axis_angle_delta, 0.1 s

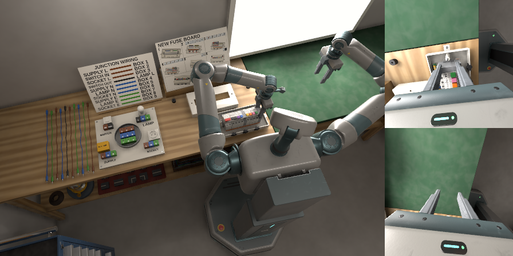R 486 -432 238, 0 0 -100, -100 -7 0, 56. L 428 -105 79, 1 0 -100, -100 -7 -1, 44. Base. Camera -301 381 1408, 46 -6 -88, -18 -98 -3

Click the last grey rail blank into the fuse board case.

right position: 0.0 0.0 0.0; gripper: 8.0
left position: 0.0 0.0 0.1; rotation: 0.71 0.70 0.01 0.1; gripper: 5.7
base: 0.0 0.0 0.0
